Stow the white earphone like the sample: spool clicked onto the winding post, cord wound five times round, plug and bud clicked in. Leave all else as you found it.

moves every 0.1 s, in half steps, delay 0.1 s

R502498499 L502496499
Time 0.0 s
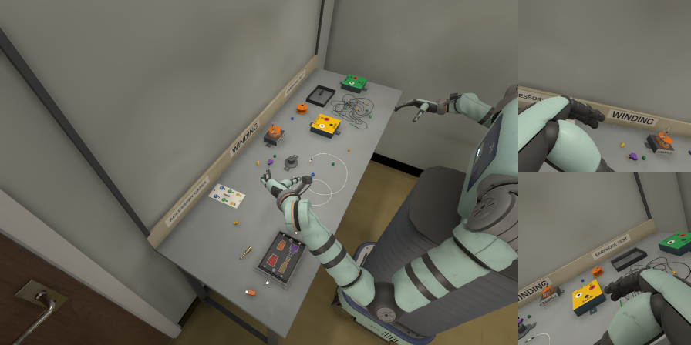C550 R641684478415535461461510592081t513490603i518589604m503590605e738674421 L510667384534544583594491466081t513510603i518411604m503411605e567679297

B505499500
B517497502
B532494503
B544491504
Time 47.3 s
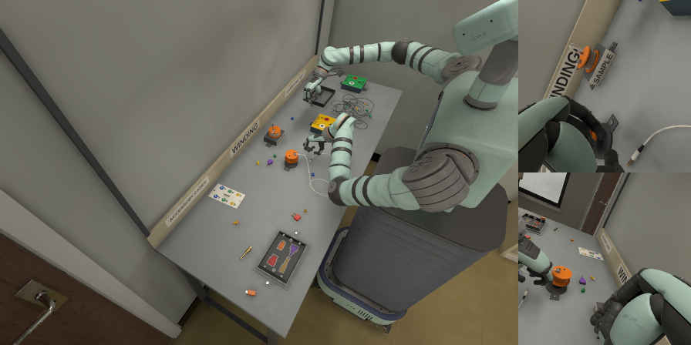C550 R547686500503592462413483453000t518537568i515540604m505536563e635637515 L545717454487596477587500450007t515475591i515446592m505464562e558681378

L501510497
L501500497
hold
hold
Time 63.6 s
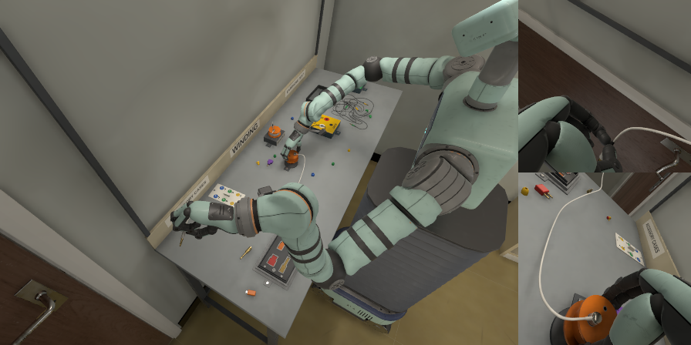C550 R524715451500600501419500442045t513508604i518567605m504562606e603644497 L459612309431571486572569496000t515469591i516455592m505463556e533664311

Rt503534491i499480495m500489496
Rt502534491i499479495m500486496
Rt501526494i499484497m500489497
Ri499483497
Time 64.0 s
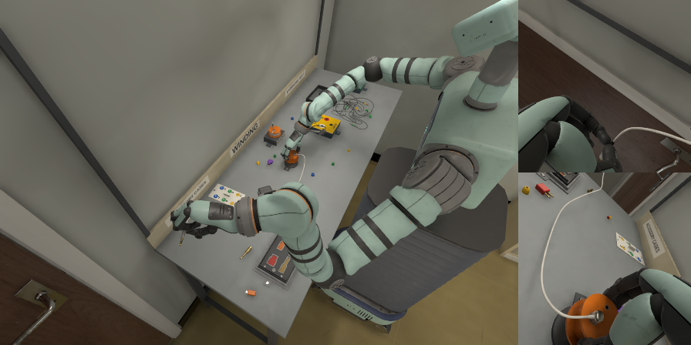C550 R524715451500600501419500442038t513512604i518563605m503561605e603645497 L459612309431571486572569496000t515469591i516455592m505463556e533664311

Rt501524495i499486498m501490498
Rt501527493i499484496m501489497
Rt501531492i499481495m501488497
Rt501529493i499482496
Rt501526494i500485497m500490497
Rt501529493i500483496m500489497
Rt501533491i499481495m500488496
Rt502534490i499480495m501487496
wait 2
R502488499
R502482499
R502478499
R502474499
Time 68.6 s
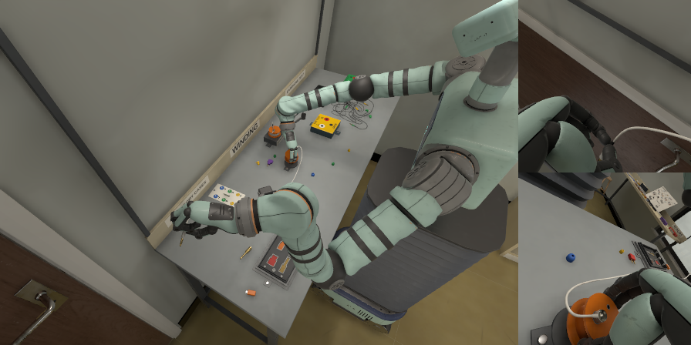C550 R524715451500600500514500401040t513512604i518566605m503563605e587649473 L459612309431571486572569496000t515469591i516455592m505463556e533664311

Rt500493500i500507500m500509500
Rt499487500i500514500m500514500
Ri500512500
Rt500494500i500506500
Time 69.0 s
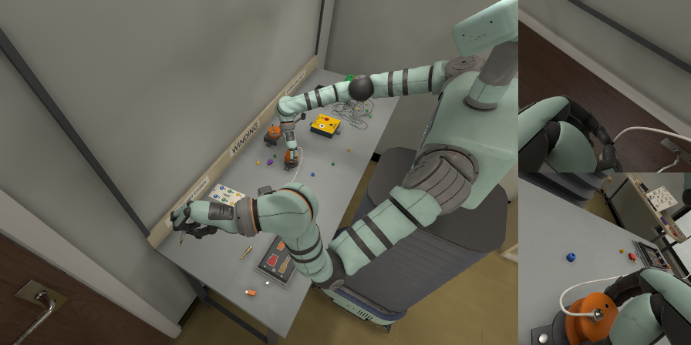C550 R524715451500600501514501401053t513506604i518572605m503571605e587649473 L459612309431571486572569496000t515469591i516455592m505463556e533664311

hold
hold
hold
hold
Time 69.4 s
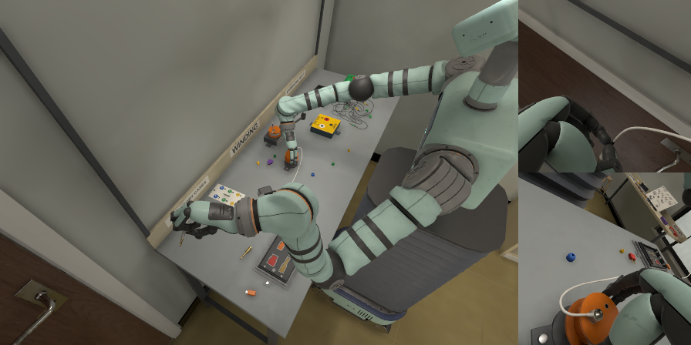C550 R524715451500600501514501401066t513500604i518579605m503578605e587649473 L459612309431571486572569496000t515469591i516455592m505463556e533664311

hold
hold
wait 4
R504490501
R504476501
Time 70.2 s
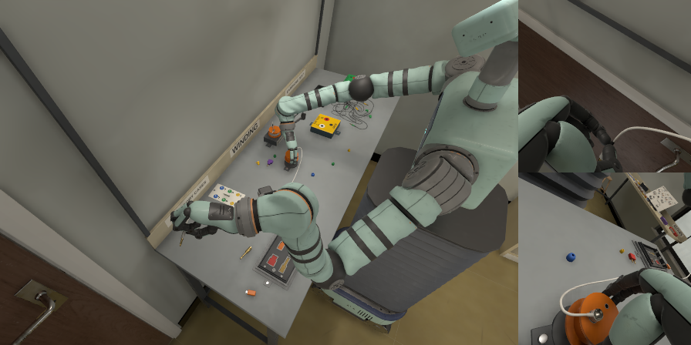C550 R524715451500600501514501401066t513500604i518578605m503578605e587649473 L459612309431571486572569496000t515469591i516455592m505463556e533664311

R504464501t500502500i500498500m501498500
R504460501
R503466501500514500500t500503500i500499500m500499500e512484532
R503482501500554500500i500498500m500499500e536494566
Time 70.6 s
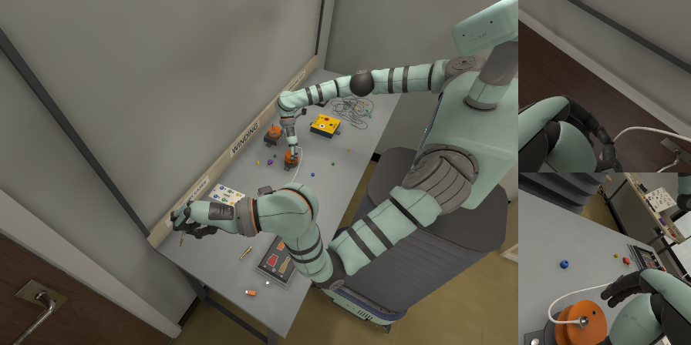C550 R524708451500600501512501401063t513501604i518577605m504577605e588647477 L459612309431571486572569496000t515469591i516455592m505463556e533664311

R504494501498586501500e560500583
R505496502499598503500m500499500
R505496502499598503500
R504496499499594503500
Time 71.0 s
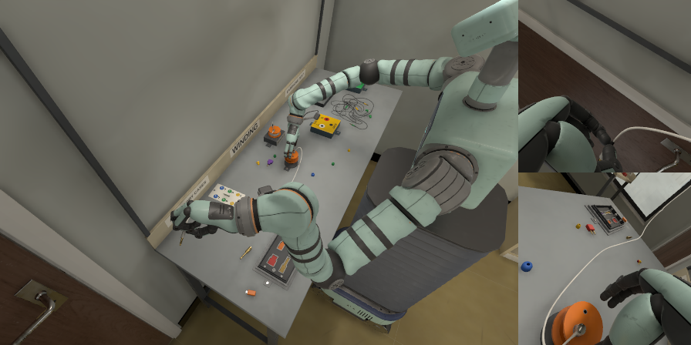C550 R524707451500600502451502413060t513503604i518575605m503576605e599645493 L459612309431571486572569496000t515469591i516455592m505463556e533664311

R501496497499588503500
R503498497498586501500e510494511
R504498499498586501500
R501496502499592503500
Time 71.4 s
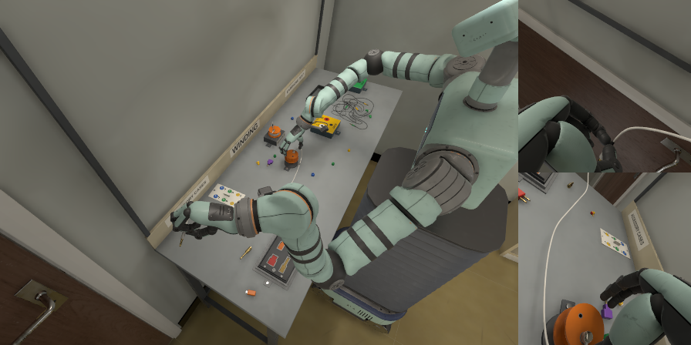C550 R524707451501600501408502461060t513503604i518575605m503576605e603639499 L459612309431571487572569496000t515469591i516455592m505463556e533664311

R501496502499598503500
R501496502501602502500
R501496502503602501500
R501498502503602501500
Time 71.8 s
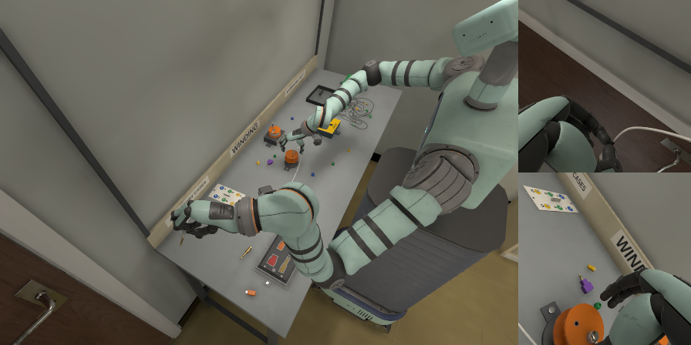C550 R524707451500600500405500532060t513503604i518575605m503576605e602648495 L460612309431571486572569496000t515469591i516455592m505463556e533664311

R503498501503602501500
R503498501502600499500e458528419
R504498501502600499500
R504498501502588499500
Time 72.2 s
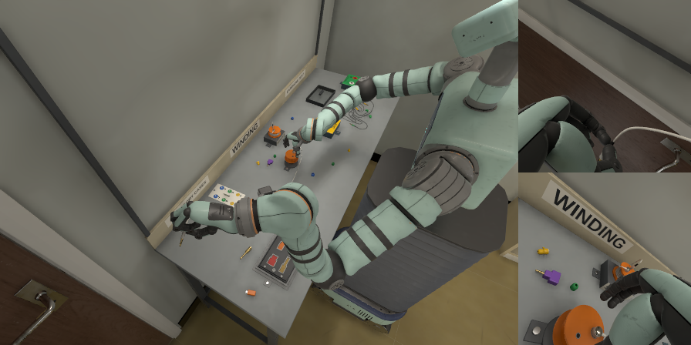C550 R524707451499600500454500589060t513503604i518575605m503576605e594655480 L459612309431571486572569496000t515469591i516455592m505463556e533664311

R501496496500568500500e487540416
R499494498501558502500
R508500504502550499500
R516506503502530495500
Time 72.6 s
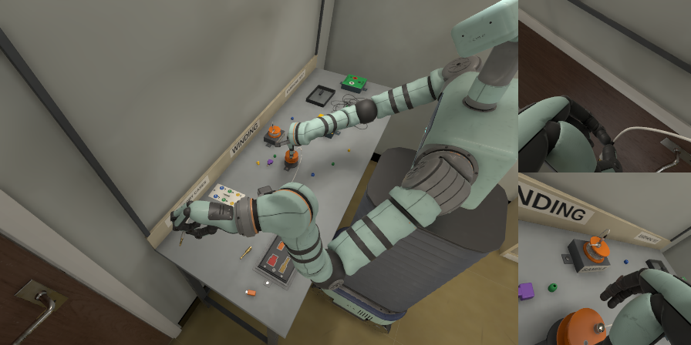C550 R523706451498600499504501600060t513503604i518575605m503576605e591665460 L459612309431571486572569496000t515469591i516455592m505463556e533664311

hold
hold
R503500503500500500500
hold
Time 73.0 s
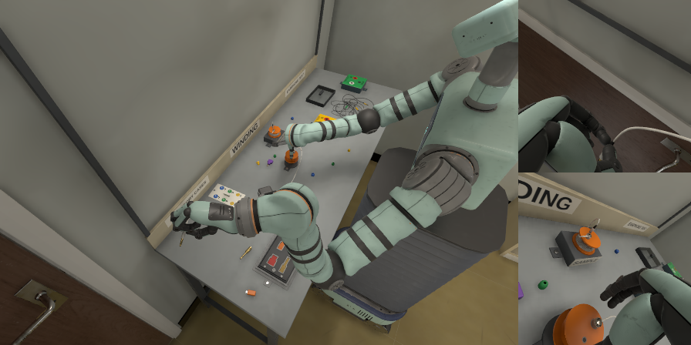C550 R524707451500600501512499599060t513503604i518575605m503576605e592669450 L459612309431571486572569496000t515469591i516455592m505463556e533664311

R504496499
hold
hold
R504518501t500502500i500499500
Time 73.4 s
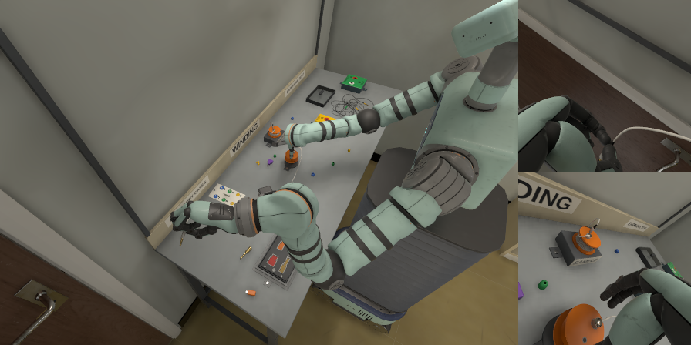C550 R524707451500600501512499599060t513503604i518575605m503576605e592669450 L459612309431571487572569496000t515469591i516455592m505463556e533664311

R503536501m500498500
R503526503e494490513
Ri500499500
hold
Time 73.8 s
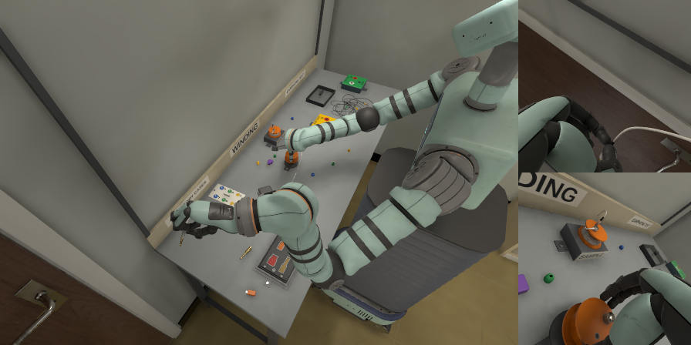C550 R524712451500600501512499599057t513504604i518575605m503574605e592668452 L459612309431571486572569496000t515469591i516455592m505463556e533664311

hold
Rt500504500i500497500m500497500
Rt500506500i500495500m500495500 L504494501
Ri500495500m500495500
Rt500503500i500498500m500499500 L503494501
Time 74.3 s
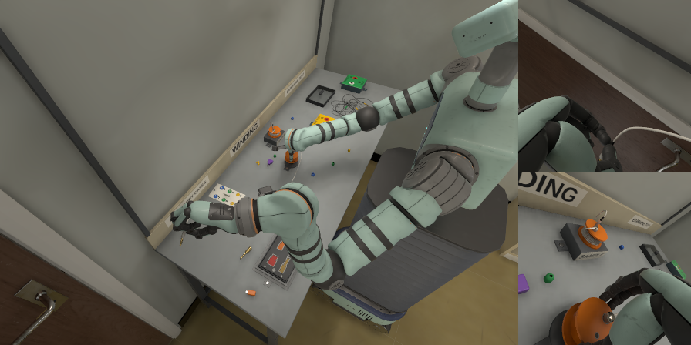C550 R524712451500600501512499599051t513508604i518571605m503571605e592668452 L459612309431571486572569496000t515469591i516455592m505463556e533664311

Rt500505500i500498500
R503496501500498500500
R502496499500484500500t500506500i500497500m500498500e502496523 L504498501
R503496501500468500500t500505500 L505500502
R504498501500452500500e515500558 L506504504
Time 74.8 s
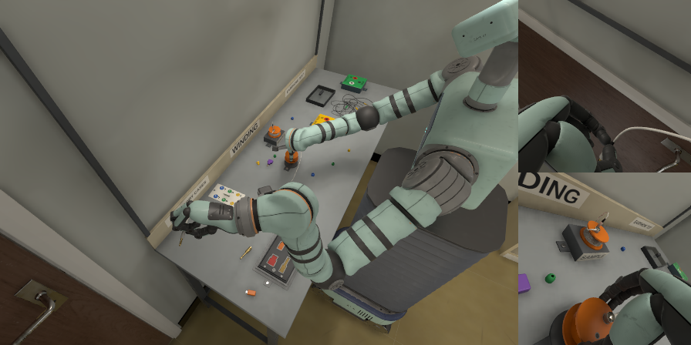C550 R524712451500600501507499600050t513509604i518571605m503571605e592668454 L459612309431571487572569496000t515469591i516455592m505463556e533664311

R504498501500440500500 L506506506500502500500
R504498501498436501500 L506506506
R503496501497436499500 L504508505
R503496501499436498500 L504508505499502498500
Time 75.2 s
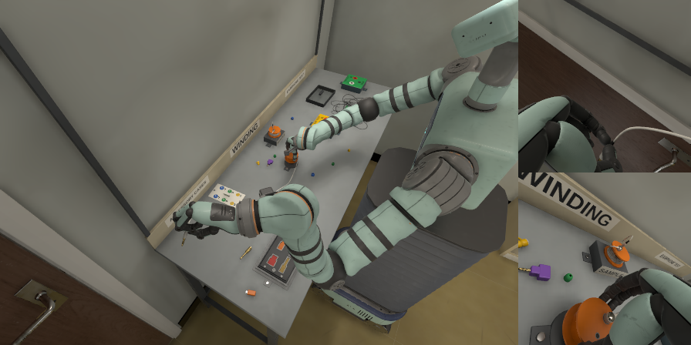C550 R524712451500600501466499594050t513508604i518571605m503571605e596668468 L460614310431571487572569495000t515469591i516455592m505463556e534665312

R503496501500436500500 L506508504
R503496501498436501500 L506506504
R503498501498436501500 L506506506
R501498502500436500500 L506506506
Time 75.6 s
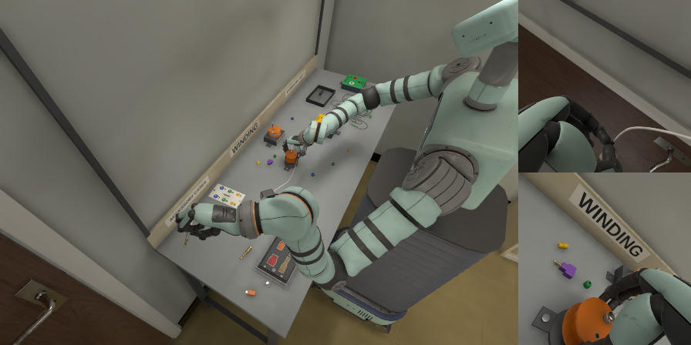C550 R524712451500600501426499568050t513508604i518571605m503571605e601664481 L460616310431572487573569495000t515469591i516455592m505463556e535667312

R501496502500436500500 L503510503499502498500
R501496502498434501500 L495528487
R501496502498434501500 L488548472
R501496502500436500500e507462531 L482562462
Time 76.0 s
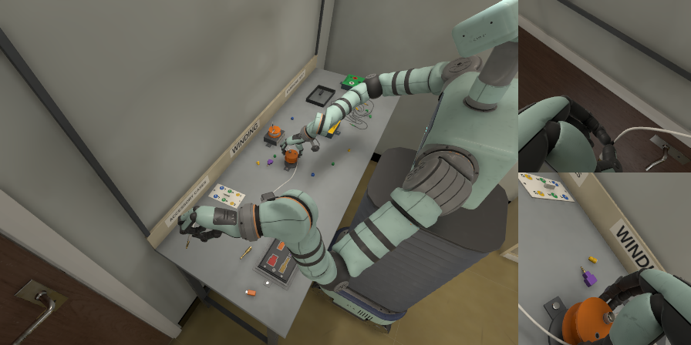C550 R524713451500600501403500525050t513508604i518571605m503571605e605658491 L460620310432572488573568494000t515469591i516455592m505463556e537670311

R501496502499436498500 L481570458500502500500
R500496500497436499500 L483572457
R501496502498436501500 L483570459e532526499
R501496502498436501500 L483568464499500498500e526522501
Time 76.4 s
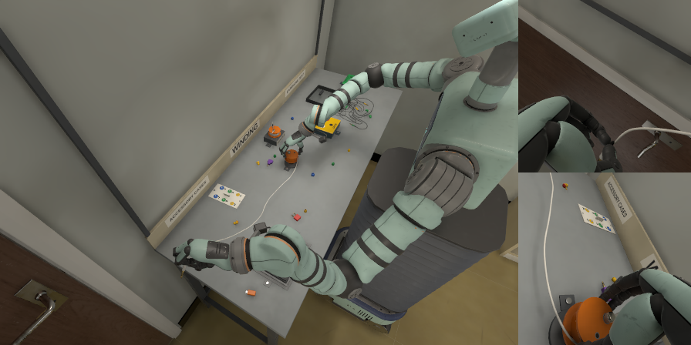C550 R524713451501600501403501477050t513508604i518571605m503571605e606650497 L455636301432572489573568493000t515469591i516455592m505463556e546677309

R501496502500436500500 L484566467t500497499i501504498m500500501e525516498
R499496503500436500500 L487564469500502500500i501503498e525514498
R498496501498440501500 L490558472500502500500i500503498
R500496500498462501500 L495536485
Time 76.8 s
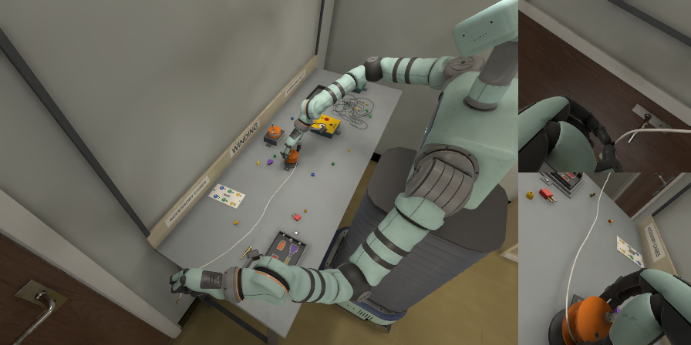C550 R524713451500600501425501434050t513508604i518571605m503571605e603645497 L451651293432573489574567492000t515470591i516456592m505463557e552681309

hold
hold
hold
hold
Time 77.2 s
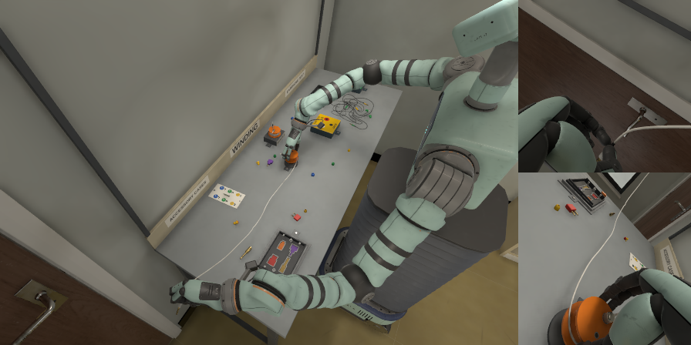C550 R524712451500600501437500423050t514508604i518570605m503570605e602647495 L450656291432573489574567492000t514470591i516456591m505463557e554682308

hold
hold
L503494501
hold
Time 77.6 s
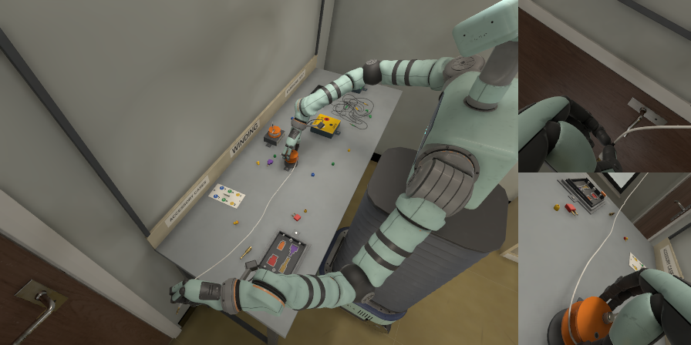C550 R524712451500600501437500423050t514508604i518570605m503570605e602647495 L450656291433573489574567492000t514470591i516456591m505463557e554682308

hold
hold
R502496499500472500500 L497522491
R502496499500446500500 L491548482
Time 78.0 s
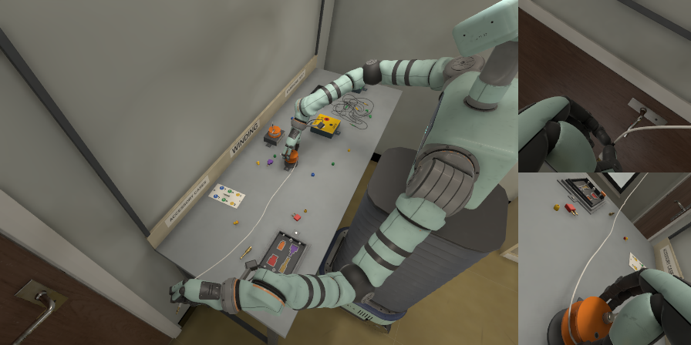C550 R524712451500600501437500423050t514508604i518570605m503570605e602647495 L450656291433573489574567492000t514470591i516456591m505463557e554681308

R502498499500436500500 L491556480
R502498499500438500500 L493552481499502498500
R502498499500446500500 L497542486
R502498499500458500500t499504500m500499500 L499528492
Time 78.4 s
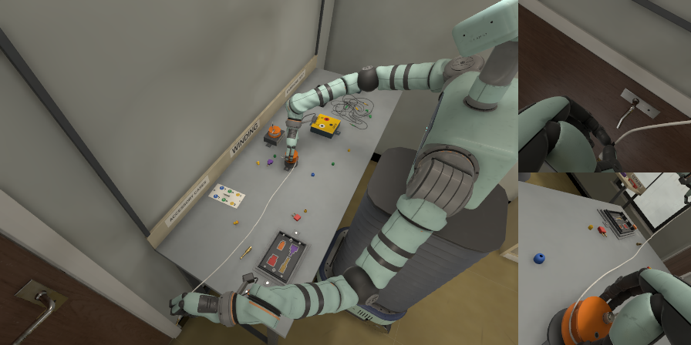C550 R524712451500600500475500403050t514508604i518570605m503570605e596650487 L448668288433573490574567491000t514470591i516456591m505463557e557683307

R502496499500476500500t500501500i500499500 L501512497
Rt500499500i500501500m500501500
Rt500499500i500502500m500502500
Rt500498500i500503500m500503500 L503496501
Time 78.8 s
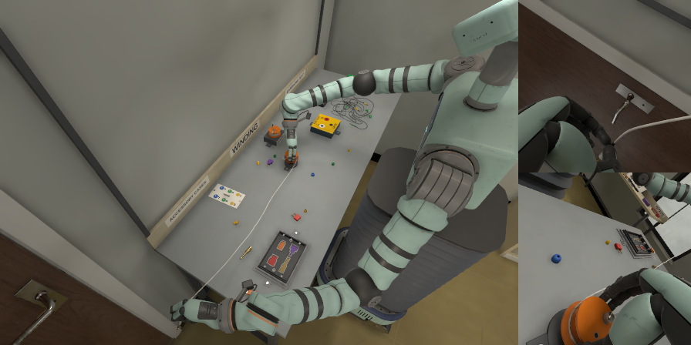C550 R524712451500600500495500400051t514507604i518571605m503570606e592650482 L447672286433574490574566491000t514470591i516456591m505463557e558683307

Rt500498500i500503500m500503500
Rt500496500i500504500m500504500
hold
Rt499498500i500501500
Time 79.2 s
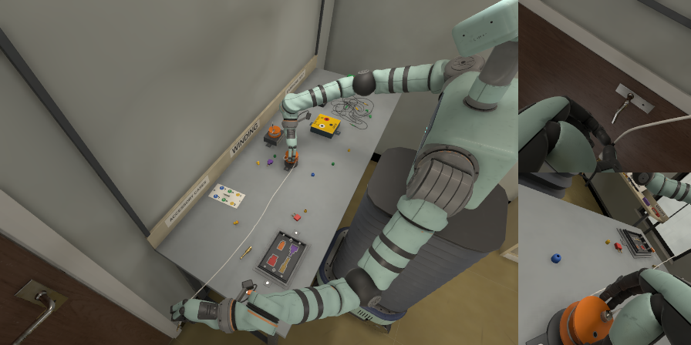C550 R524712451500600500495500400057t514505604i518574605m503574606e592649482 L447672286433574490574566491000t514470591i516456591m505463557e558683307

hold
hold
hold
R504494501
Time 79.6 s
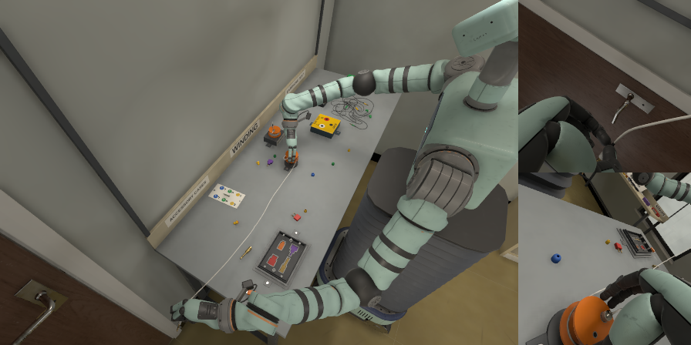C550 R524712451500600500495500400060t513503604i518575605m503576605e592649482 L447672286433574490574566491000t514470591i516456591m505463557e558683307

R504476501
R503460501500508500500
R503470501500544500500
R503488501500584500500
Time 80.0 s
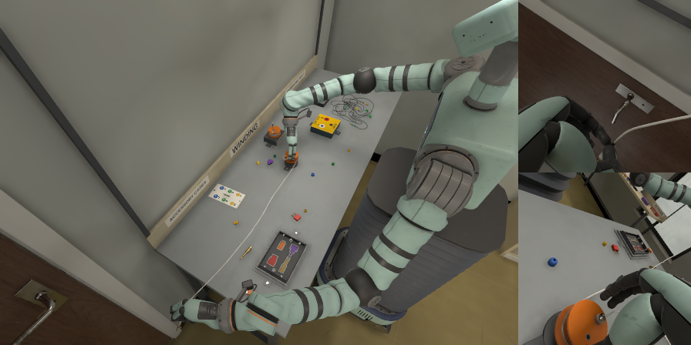C550 R524708451500600500492500400060t513503604i518575605m503576605e593648484 L447672286433574490574566491000t514470591i516456591m505463557e558683307

R505496502500604500500e549476565
R505496502501606502500
R504498499499598503500
R504498494496590501500e515506512
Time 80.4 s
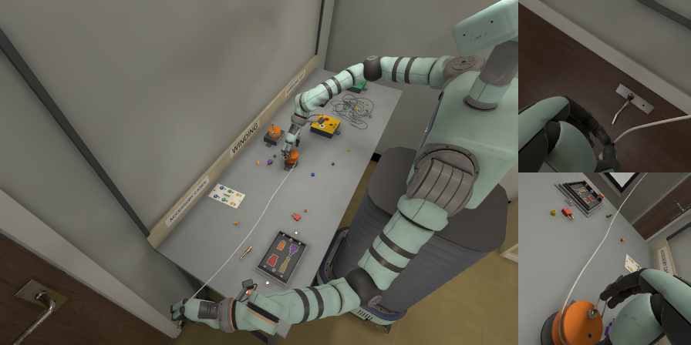C550 R524707452501600502429502429060t513503604i518575605m503576605e602642497 L447672286433574490574566491000t514470591i516456591m505463557e558683306

R503496497498592501500
R501496502501602502500
R499496504501606504500
R501496502501608504500
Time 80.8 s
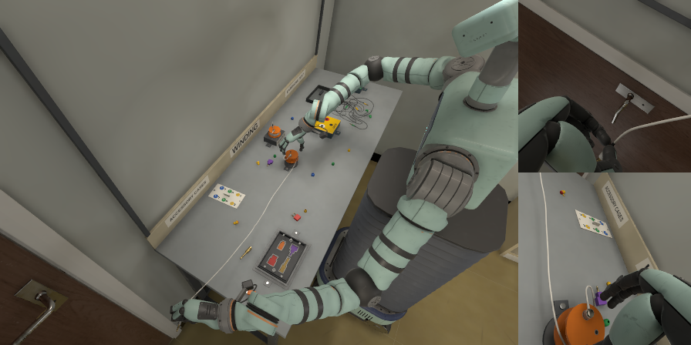C550 R524707451502600500400502492060t513503604i518575605m503576605e604646498 L447672286433574490574566491000t514470591i516456591m505463557e558683306

R501496502501608502500
R501498502503608501500
R503498501502608499500
R504498501502606499500e456522412
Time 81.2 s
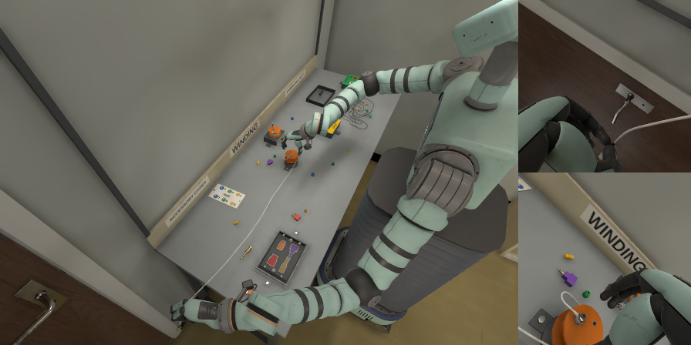C550 R524707451500600499426500567060t513503604i518575605m503576605e598655485 L447672286433574490574566491000t514470591i516456591m505463557e558683307

R504498499502590499500
R504496499502566499500
R501494497501550502500e493534426 Li500502499
R502496499501544502500e511564396
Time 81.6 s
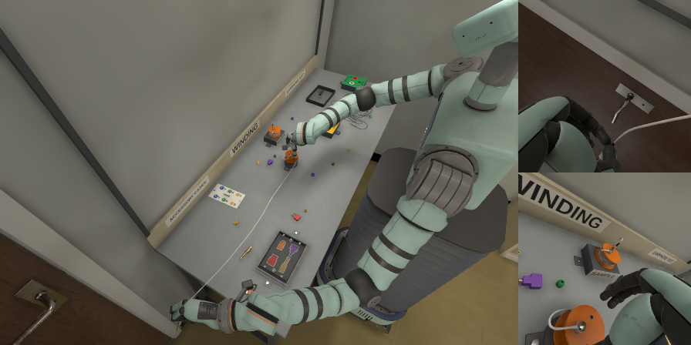C550 R524707451499600500483500598060t513503604i518575605m503576605e591659469 L447672286433574490574566491000t514470591i516456591m505463557e558683307

R507502502501542497500e513556387
R511504502501528497500
hold
R504500501502502499500
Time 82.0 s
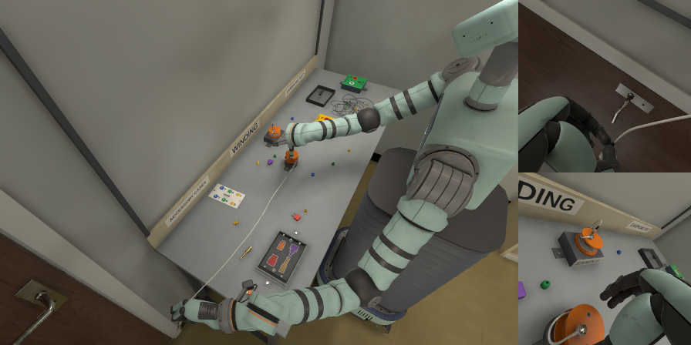C550 R524707451500600500511500599060t513503604i518575605m503576605e592669451 L447672286433574490574566491000t514470591i516456591m505463557e558683307

hold
hold
hold
R504516499t500501500 L504500499
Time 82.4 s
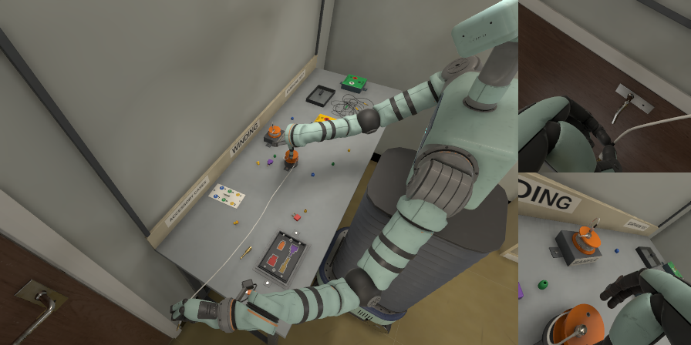C550 R524707451500600500512500599060t513503604i518575605m503576605e592669450 L447672286433574490574566491000t514470591i516456592m505463557e558683307

R503536501t500506500i499497500m500499499e495490515 L501502497
R503526503t500503500m500498500e494490513 L502504499
Rt500506500i500495500m500495500 L502504499
Rt500505500i500495500m500495500 L502504499
